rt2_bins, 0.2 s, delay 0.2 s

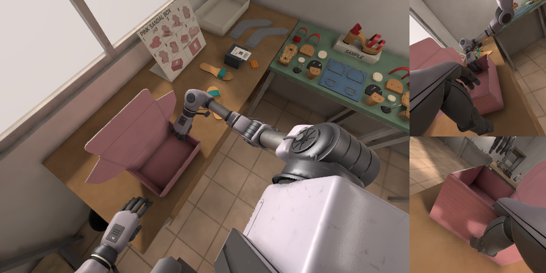R 438 -227 853, 0 14 -99, -1 99 14, 5, tips 15 37 123, 21 57 125, 5 57 125, -12 58 122, -30 58 110. L 334 136 993, 6 -23 -97, -24 94 -24, 75, tips 15 -2 124, 25 -92 125, 5 -92 125, -15 -92 122, -37 -89 109. Base. Camera 191 -46 1590, 20 -30 -93, -83 -56 0

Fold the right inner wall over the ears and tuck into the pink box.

0 128 128 129 128 128 128 255 127 118 132 129 134 130 128 131 129 128 129 128 128 128 128 128 128 128 128 128 128 55 128 128 128 128 128 128 128 128 128 128 128 128 128 128 128 128 128 128
